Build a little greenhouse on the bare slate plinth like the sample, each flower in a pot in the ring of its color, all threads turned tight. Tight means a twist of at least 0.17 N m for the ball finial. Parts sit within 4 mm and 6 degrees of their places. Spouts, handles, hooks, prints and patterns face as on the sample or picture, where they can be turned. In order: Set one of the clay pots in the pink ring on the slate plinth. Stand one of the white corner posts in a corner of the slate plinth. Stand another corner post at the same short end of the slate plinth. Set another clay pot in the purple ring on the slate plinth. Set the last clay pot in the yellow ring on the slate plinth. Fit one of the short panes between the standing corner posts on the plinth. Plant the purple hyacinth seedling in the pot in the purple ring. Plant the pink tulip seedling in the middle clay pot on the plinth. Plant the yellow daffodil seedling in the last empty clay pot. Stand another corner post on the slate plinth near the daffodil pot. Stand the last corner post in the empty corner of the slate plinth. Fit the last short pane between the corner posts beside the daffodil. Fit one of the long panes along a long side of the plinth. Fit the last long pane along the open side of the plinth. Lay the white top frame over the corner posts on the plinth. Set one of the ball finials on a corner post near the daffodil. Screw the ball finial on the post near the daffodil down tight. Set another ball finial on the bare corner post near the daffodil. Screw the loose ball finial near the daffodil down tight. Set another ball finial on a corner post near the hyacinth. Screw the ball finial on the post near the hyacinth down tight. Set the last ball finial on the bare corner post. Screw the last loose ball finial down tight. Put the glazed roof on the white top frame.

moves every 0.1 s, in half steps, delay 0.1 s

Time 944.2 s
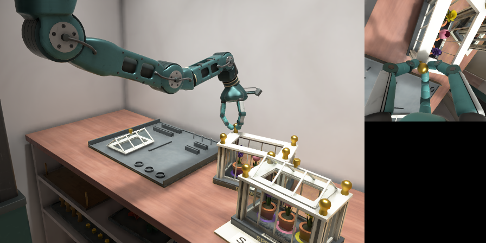C520 R552600511508593465439477424020t500476652i513507652m486508652e488548473

Rt500498500i501501500m499500500
R498500501t500496499i503501499m498501499
Rt500498500m498501499
Rt500501500
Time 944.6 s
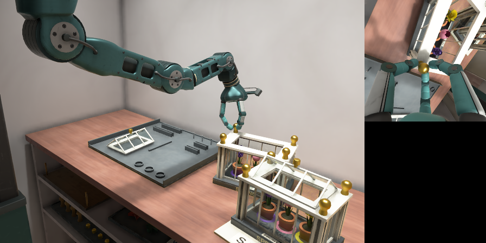C520 R552600511508593465439477424025t500473652i515509652m485509652e488548473

Ri503501500m497501500
Rt500502500i505503501m495503501
hold
hold
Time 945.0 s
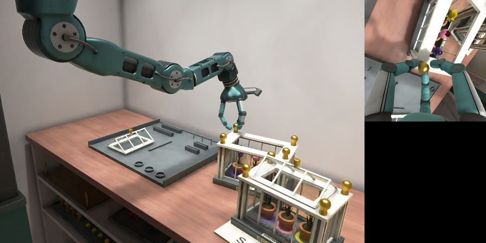C520 R552600511508593465439477424029t500475652i519511652m481511652e488548473

Rm498501500
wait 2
R500488500i501501500
R499474503502502499500
R494454506502500499500
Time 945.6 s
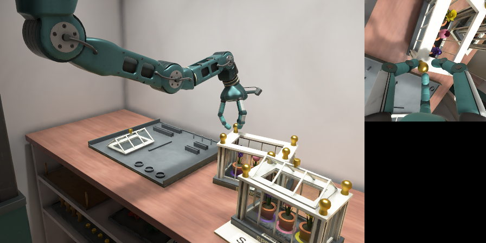C520 R552599511508593465439477424033t500475652i521512652m478512652e488548473

R485442507501496502500
R466448514502488503500
R445470522503480505500
R424498532504472507500
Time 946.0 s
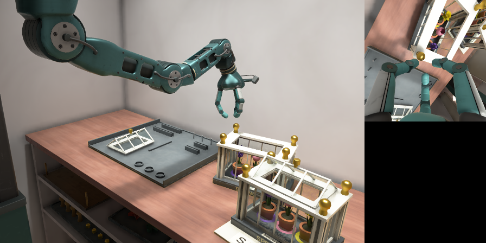C520 R547588513509594467443478421033t500475652i522513652m478513652e487548474

R411516538505468509500
R404528542505466509500
R404530542505466509500
R403530540505464509500
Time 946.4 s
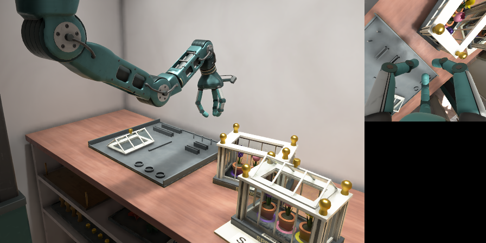C520 R528592522511596473465479409033t500475652i522513652m478513652e478559475

R403530540505464509500
R404530542506466510500
R402530543506466510500
R404530542506466510500
